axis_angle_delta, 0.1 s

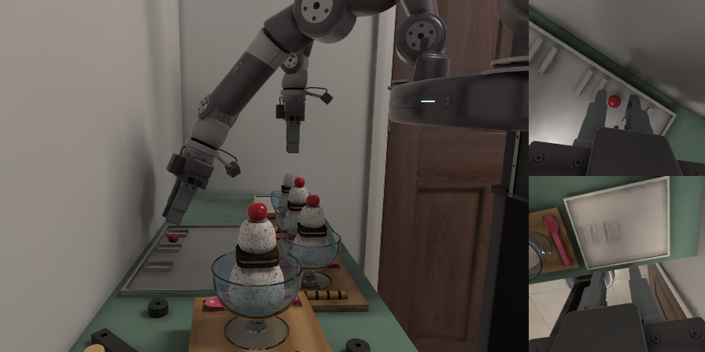R 338 -302 169, 0 0 -100, 0 -100 0, 31. L 604 -24 63, 40 16 -90, 39 -92 0, 26. Base. Camera 448 701 272, -3 -98 -18, -100 3 1

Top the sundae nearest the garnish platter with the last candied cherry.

right position: 0.0 0.0 0.0
left position: 0.0 0.0 -0.3; rotation: -0.02 -0.82 -0.57 0.1
base: 0.0 0.0 0.0
